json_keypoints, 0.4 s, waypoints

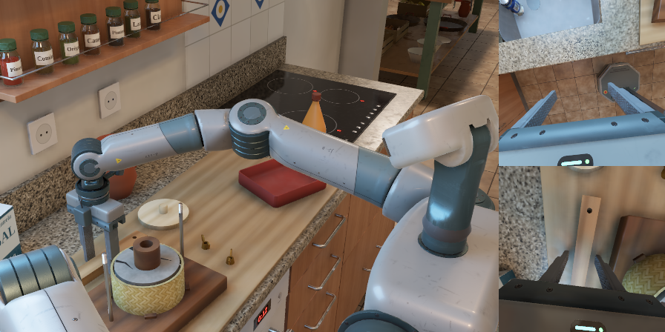R 762 -33 939, 0 0 -100, -100 9 0, 65. L 329 475 1152, 0 0 -100, 0 -100 0, 128. Base. Camera -48 758 1779, 43 -77 -48, -87 -50 2
{"right": {"points": [761.7, -32.8, 1058.5, 804.2, -37.1, 938.6, 719.4, -29.8, 938.4]}, "left": {"points": [328.9, 475.4, 1271.8, 328.7, 401.1, 1152.0, 328.6, 549.1, 1151.7]}, "base": [0.0, 0.0, 0.000]}

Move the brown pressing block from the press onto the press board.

{"right": {"points": [734.8, -27.4, 1169.0, 784.2, -31.4, 1049.2, 686.1, -23.0, 1048.9]}, "left": {"points": [328.6, 475.2, 1271.9, 328.6, 401.1, 1152.0, 328.5, 549.1, 1151.8]}, "base": [0.0, 0.1, 0.000]}
